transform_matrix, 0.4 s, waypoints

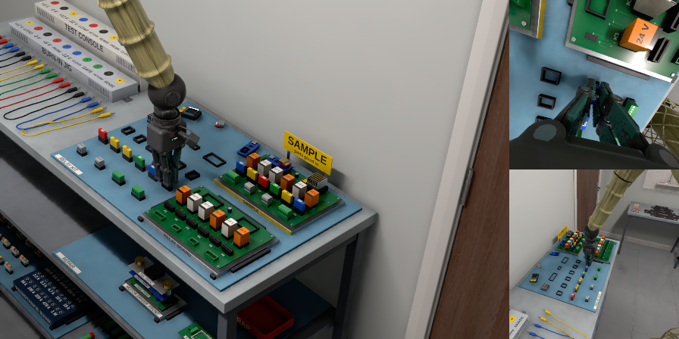R 694 -372 45, -1 0 -100, -100 4 1, 8. Base. Camera -365 -1565 1147, 63 54 -56, 68 -73 6
matrix: -0.037 -0.999 -0.008 0.694 -0.999 0.037 -0.001 -0.372 0.001 0.008 -1.000 0.045; gripper: 0.008
base: 0.000 0.000 0.000

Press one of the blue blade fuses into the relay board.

matrix: -0.037 -0.999 -0.008 0.693 -0.999 0.038 -0.001 -0.373 0.001 0.008 -1.000 0.068; gripper: 0.000
